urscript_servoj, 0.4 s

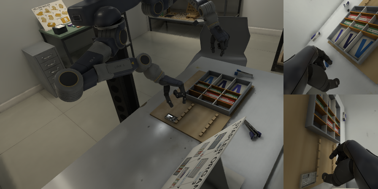R joints 87 78 -121 139 16 -55 25, 369 -244 830, 32 -38 -87, 77 64 0, 26, tips 15 18 125, 15 75 126, 6 44 74, -10 40 66, -22 39 60. L joints 63 95 -101 112 78 -42 21, 462 173 869, 0 0 -100, -82 57 0, 26, tips 15 -18 125, 15 -75 125, 6 -44 74, -10 -40 66, -21 -39 60. Torso joints 491. Base. Camera 594 -848 1397, -44 66 -61, 88 44 -16
servoj([1.5227, 1.3676, -2.1064, 2.4203, 0.2742, -0.9661, 0.4341]) # right
rq_move(185) # right
set_thumb([0.015, 0.018, 0.125]) # right
set_index([0.015, 0.075, 0.126]) # right
set_middle([0.006, 0.044, 0.074]) # right
set_ring([-0.010, 0.040, 0.066]) # right
set_little([-0.022, 0.039, 0.060]) # right
servoj([1.0989, 1.6574, -1.7686, 1.9620, 1.3579, -0.7357, 0.3595]) # left
rq_move(186) # left
set_thumb([0.015, -0.018, 0.125]) # left
set_index([0.015, -0.075, 0.125]) # left
set_middle([0.006, -0.044, 0.074]) # left
set_ring([-0.010, -0.040, 0.066]) # left
set_little([-0.021, -0.039, 0.060]) # left
set_torso([0.491])
set_base([0.000, 0.000, 0.0000])

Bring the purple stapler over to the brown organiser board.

servoj([1.5354, 1.3699, -2.1128, 2.4281, 0.2667, -0.9617, 0.4339]) # right
rq_move(184) # right
set_middle([0.006, 0.043, 0.074]) # right
set_little([-0.021, 0.039, 0.060]) # right
servoj([1.1032, 1.6611, -1.7659, 1.9731, 1.3513, -0.7366, 0.3691]) # left
rq_move(185) # left
set_ring([-0.010, -0.040, 0.065]) # left
set_base([0.056, 0.031, 0.1818])
